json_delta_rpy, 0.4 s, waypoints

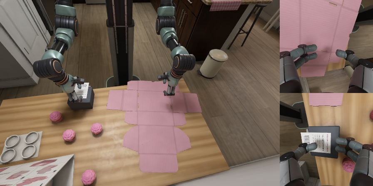R 493 -248 898, -19 20 -96, 98 0 -19, 43, tips 0 -31 129, 12 30 131, -12 30 131. L 496 219 898, -19 -9 -98, -98 1 19, 44, tips 0 31 130, 12 -30 131, -12 -30 131. Base. Camera 951 -28 1506, -57 13 -81, 13 99 6

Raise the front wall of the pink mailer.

{"right": {"position": {"x": 1.0, "y": 0.9, "z": -0.8}, "rotation": {"roll": -0.2, "pitch": -0.1, "yaw": 0.9}, "thumb": {"thumb_x": 0.0, "thumb_y": -0.4, "thumb_z": 0.4}, "index": {"index_x": 0.0, "index_y": 0.2, "index_z": -0.4}, "middle": {"middle_x": 0.0, "middle_y": 0.2, "middle_z": -0.4}}, "left": {"position": {"x": 1.4, "y": 0.4, "z": -1.0}, "rotation": {"roll": 0.0, "pitch": 0.0, "yaw": 0.3}, "thumb": {"thumb_x": 0.0, "thumb_y": 0.2, "thumb_z": 0.1}, "index": {"index_x": 0.0, "index_y": -0.3, "index_z": 0.1}, "middle": {"middle_x": 0.0, "middle_y": -0.3, "middle_z": 0.1}}, "base": {"forward": 26.0, "left": 107.2, "turn_left": -3.3}}
